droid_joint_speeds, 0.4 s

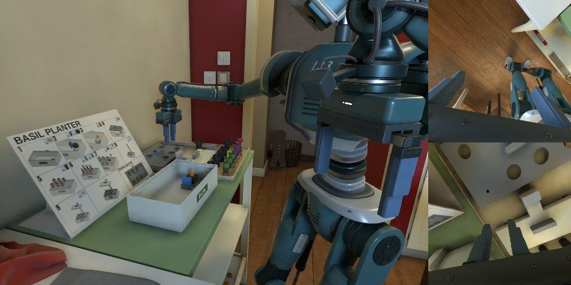R joints 33 70 -27 93 74 -97 57, 423 -477 131, 1 0 -100, -71 -70 -1, 27. L joints 98 91 -70 139 113 -108 51, 253 329 293, 0 -1 -100, 0 -100 1, 110. Torso joints 475. Base. Camera 507 589 447, -24 -92 -30, -97 25 0

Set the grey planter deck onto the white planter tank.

[0.08, -0.07, 0.03, -0.36, -0.09, -0.02, 0.37, 0.76, 0.00, 0.00, 0.00, 0.00, 0.00, 0.00, 0.00, 0.00, 0.000, 0.000, 0.000, 0.000]
